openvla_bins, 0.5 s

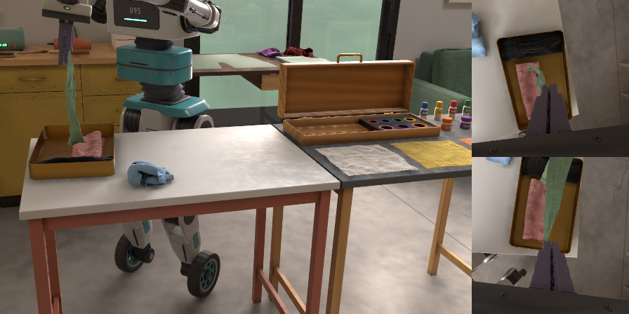R -547 -354 1768, -1 100 8, -97 1 -22, 2. L -499 -279 1568, -18 93 31, -96 -10 -26, 2. Base. Camera 618, 3 -94 -35

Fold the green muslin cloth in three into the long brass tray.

134 129 130 130 130 122 0 134 129 130 130 131 120 0 128 128 128
